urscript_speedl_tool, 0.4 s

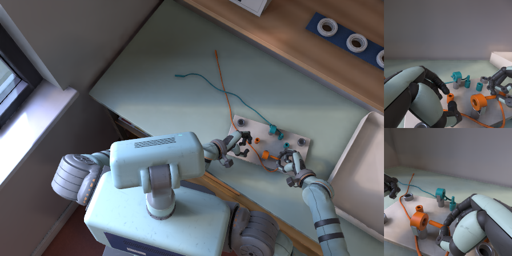R 296 1294 338, -65 71 26, 37 -1 93, 0, tips 16 29 91, 16 44 92, 5 37 56. L 199 1266 369, 73 65 -19, -32 9 -94, 8, tips 15 -25 90, 15 -54 92, 5 -37 62. Base. Camera 1342, 1 95 33, 100 -1 0

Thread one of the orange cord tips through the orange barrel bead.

speedl(in_tool([0.009, 0.000, 0.003, 0.05, -0.18, -0.05]), a=5) # right
rq_move(254) # right
set_thumb([0.000, 0.000, 0.000]) # right
set_index([0.000, 0.000, 0.000]) # right
set_middle([0.000, 0.000, 0.000]) # right
speedl(in_tool([0.003, 0.006, 0.024, 0.00, 0.00, 0.00]), a=5) # left
rq_move(230) # left
set_thumb([0.000, 0.000, 0.000]) # left
set_index([0.000, 0.000, 0.000]) # left
set_middle([0.000, 0.000, 0.000]) # left
set_base([0.000, 0.000, 0.000])
